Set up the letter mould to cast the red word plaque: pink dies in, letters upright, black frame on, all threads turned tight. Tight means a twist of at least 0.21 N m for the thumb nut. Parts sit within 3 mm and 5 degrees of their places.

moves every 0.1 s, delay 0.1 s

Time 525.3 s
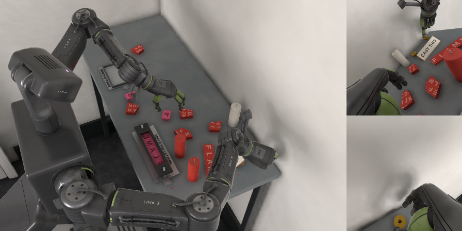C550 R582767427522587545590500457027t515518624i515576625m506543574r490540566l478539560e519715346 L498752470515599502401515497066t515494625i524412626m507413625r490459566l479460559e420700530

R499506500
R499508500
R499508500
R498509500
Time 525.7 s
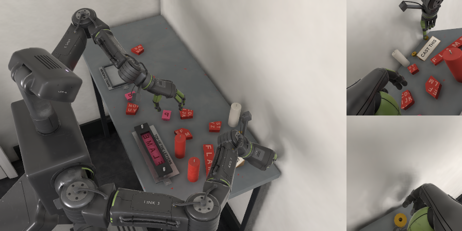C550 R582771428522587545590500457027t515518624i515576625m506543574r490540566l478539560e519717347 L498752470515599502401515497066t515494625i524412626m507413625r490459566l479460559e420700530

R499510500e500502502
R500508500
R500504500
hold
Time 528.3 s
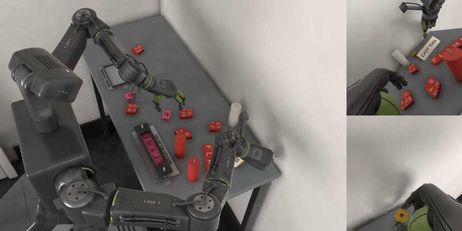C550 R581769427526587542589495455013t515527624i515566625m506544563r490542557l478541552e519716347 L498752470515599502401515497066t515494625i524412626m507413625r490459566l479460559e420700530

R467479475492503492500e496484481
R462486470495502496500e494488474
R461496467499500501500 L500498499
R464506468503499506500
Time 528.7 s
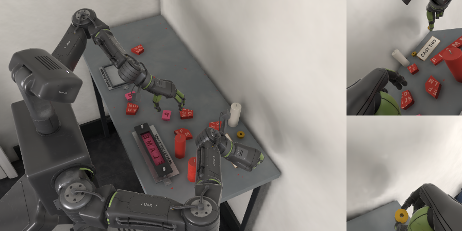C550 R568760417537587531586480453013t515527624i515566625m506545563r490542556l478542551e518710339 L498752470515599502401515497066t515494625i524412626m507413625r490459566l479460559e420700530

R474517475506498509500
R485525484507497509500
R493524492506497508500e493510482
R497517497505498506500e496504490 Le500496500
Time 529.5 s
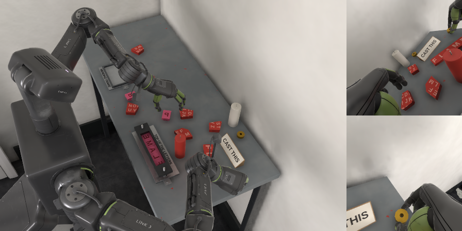C550 R556772406522587544590499456013t515527624i515566625m506545563r490542556l478542551e512715322 L499752470515599502401515497066t515494625i524412626m507413625r490459566l479460559e420699529

R500502500
R500505500499500500500
R499505500
R499503500
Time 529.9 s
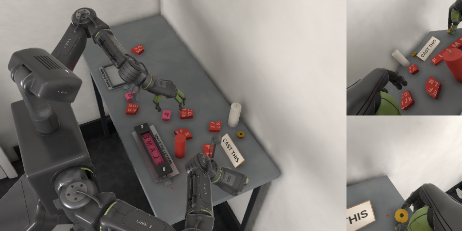C550 R556773406522588543590499456013t515527624i515566625m506545563r490542556l478542551e512715322 L499752470515599502401515497066t515494625i524412626m507413625r490459566l479460559e420699529

R499502500
R499501500
hold
hold
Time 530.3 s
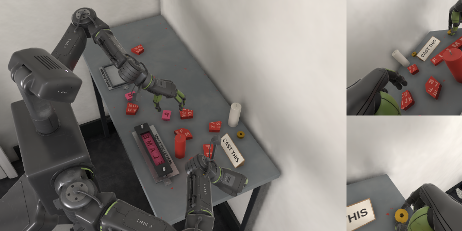C550 R556775406522588543590499456013t515527624i515566625m506545563r490542556l478542551e512716322 L499752470515599502401515497066t515494625i524412626m507413625r490459566l479460559e420699529

R499499500
hold
Rt501511498i501489498
Rt500504499i500496499
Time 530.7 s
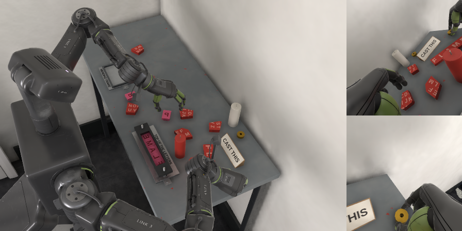C550 R556775406522588543590499456013t515527624i515566625m506545563r490542556l478542551e512716322 L499752470515599502401515497066t515494625i524412626m507413625r490459566l479460559e420699529

Rt500499500i500501500
Rt500497500i501503500
Rt500495500i500504500
Rt500496500
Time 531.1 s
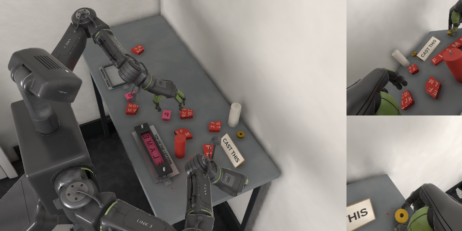C550 R556775406522588543590499456018t515524624i515569625m506545563r490542556l478542551e512716322 L499752470515599502401515497066t515494625i524412626m507413625r490459566l479460559e420699529

Ri500503500m500499503r500499502l500499501
Rt500498500i500502500m500500506r500497503l501498504
Ri500502500m500498507r500498506l500499503
Rm500500506r500499504l501498505
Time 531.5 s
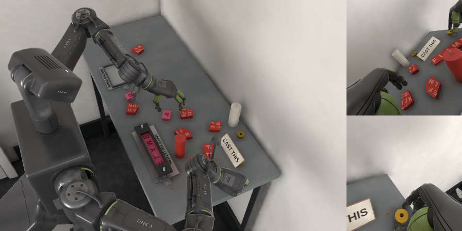C550 R556775406522588543590499456022t515521624i515573625m506544568r490540559l478541554e512716322 L499752470515599502401515497066t515494625i524412626m507413625r490459566l479460559e420699529

Ri500501500m500500505r500500503l500500503
Rr500500502l500500503
Rt500499500m500500502r500500502l500500502
R499498499m500500501r500500502
Rr500500502
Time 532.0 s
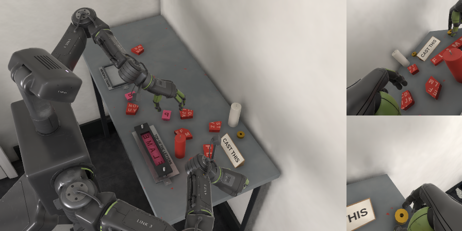C550 R556775406522588543590499456023t515520624i515574625m506543573r490540563l478540558e512716322 L499752470515599502401515497066t515494625i524412626m507413625r490459566l479460559e420699529

R499496500m500500501r500500502l501500501
R499494500
R499492500
R499489500t501493500i500507500l500499501
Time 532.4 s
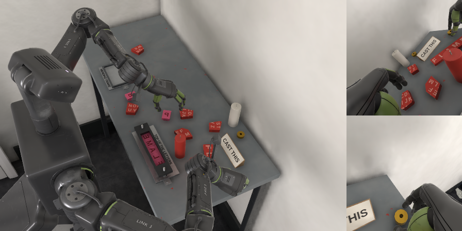C550 R556774406522588543590499456024t515520624i515574625m506543574r490540565l479540559e512716322 L499752470515599502401515497066t515494625i524412626m507413625r490459566l479460559e420699529

R499485500t501490500i500510500
R499482500
R499483500
R499488500
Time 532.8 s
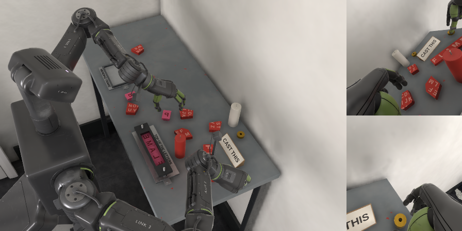C550 R556768406522588543590499456036t515512624i515582625m506543574r490540566l478539560e512714321 L499752470515599502401515497066t515494625i524412626m507413625r490459566l479460559e420699529

R499493500
hold
hold
hold
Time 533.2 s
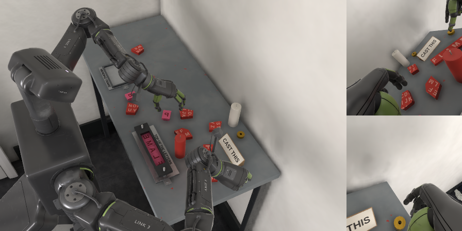C550 R556765406522588543590499456039t516510624i515583625m506543574r490540566l478539560e512712321 L499752470515599502401515497066t515494625i524412626m507413625r490459566l479460559e420699529

Rt499499501i500502501
Rt499495501i502507501m499501511
Rt500487501i505513501m498514535
Rt500482499i506518499m499537547
Rt500484498i506512499m501558537
Rt500490498i504508498m502544516
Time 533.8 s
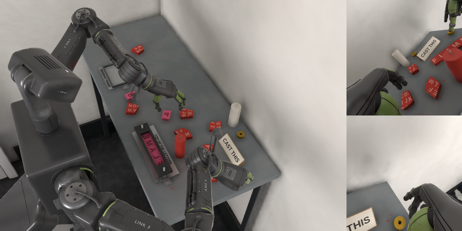C550 R556765406522588543590499456064t515498625i519598626m505555609r490540566l478539560e512713321 L499752470515599502401515497066t515494625i524412626m507413625r490459566l479460559e420699529

Rm501527502
Rm500512499
Rm500507500
hold
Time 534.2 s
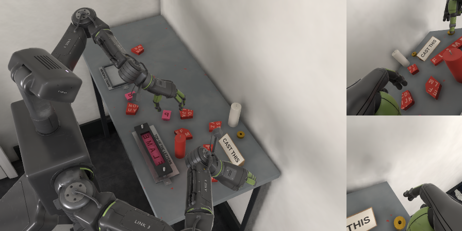C550 R556765406522588543590499456096t515488623i523603625m506603625r490540566l478539560e512713321 L499752470515599502401515497066t515494625i524412626m507413625r490459566l479460559e420699529

hold
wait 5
R501497509498499501500t500509501i501497500m500495500
R503495520496497501500t500517501i501489500m500488500e509491521
R506493531494496501500t500516501m500488500
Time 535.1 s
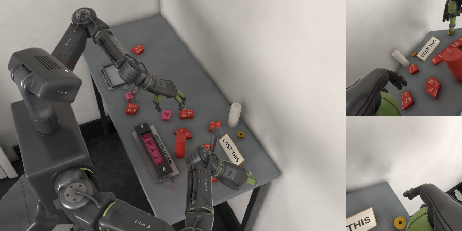C550 R556765407521588542590499457096t515489623i523602626m506605625r490540566l478539560e512712323 L498752470515599502401515497066t515494625i524412626m507413625r490459566l479460559e420699529

R507492538491495501500t500513500m500488500
R508491544488493502500t500514500i500492499m500488500
R509491547487491503500t500513500i500489500m500488500
R509491548486490504500t500506500i500488500m500488500e505489559
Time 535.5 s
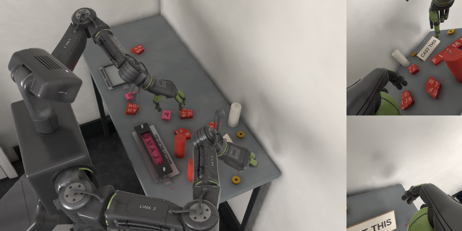C550 R560762425514595529594496466061t515511624i524588625m506587625r490540566l478539560e519707347 L499752470515599502401515497066t515494625i524412626m507413625r490459566l479460559e420699529

R508492547487491504500t500503500i500495500m500495500e500489559
R508494547488491504500t500502500i500495500m500495500
R508499545488491504500i500498500m500499500
R507505537490493503500t501513498i499493499m500493498r500501498l501501498
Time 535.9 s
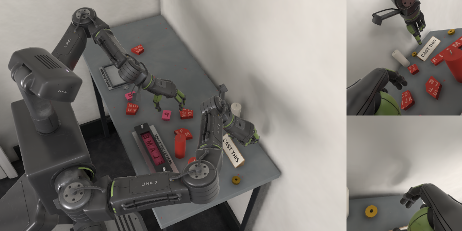C550 R563760443506599513598497479048t515516624i524579625m506579625r490540566l478539560e518704366 L498752470515599502401515497066t515494625i524412626m507413625r490459566l479460559e420699529

R506512528493494502500t500504500i500497500m500497500r500501500l501500500
R504516517496496502500t501514498i499492499m500492499r500501498l500500498
R502515507497498501500t499493501i500502500m500502501r500500502l500500501
R501508501
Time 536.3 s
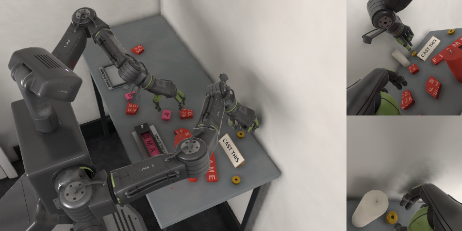C550 R565766456500600501599500489030t516527623i523572625m506572625r490541564l479539558e514709386 L498752470515599502401515497066t515494625i524412626m507413625r490459566l479460559e420699529

R500502499m500504501
Rt500496500
hold
hold
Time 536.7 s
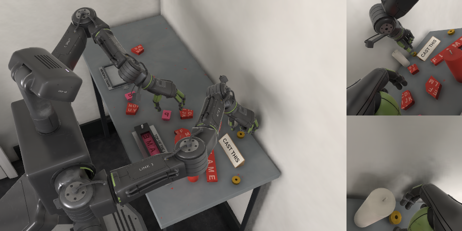C550 R566767457500600500599500489043t515518624i523576625m506576625r490540566l479539560e514710387 L498752470515599502401515497066t515494625i524412626m507413625r490459566l479460559e420699529

hold
R500499498
R500499497
hold
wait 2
